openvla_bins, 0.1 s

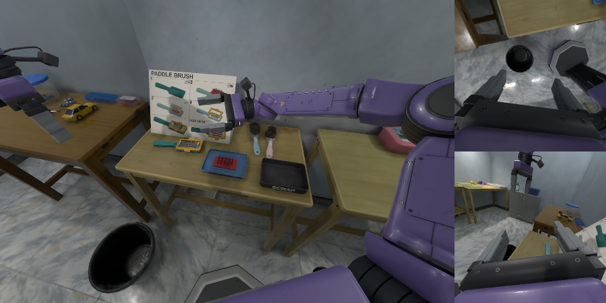R -76 -115 472, -99 14 -3, -14 -92 38, 94. L -427 -55 374, 4 71 70, 83 36 -42, 94. Base. Head -12 46. Camera 510, 0 -69 -72

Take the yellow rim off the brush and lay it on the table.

121 124 136 141 141 134 255 128 128 128 128 128 128 255 128 128 128 128 128
